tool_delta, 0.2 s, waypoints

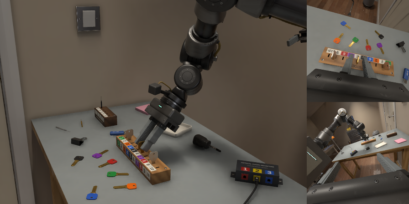R 544 184 1228, -69 19 -70, -67 20 72, 110. L -26 395 824, -58 76 -29, -45 0 89, 28. Camera 452, 0 32 95, 100 0 0

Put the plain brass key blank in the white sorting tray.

R500500500 L500500501500500499472
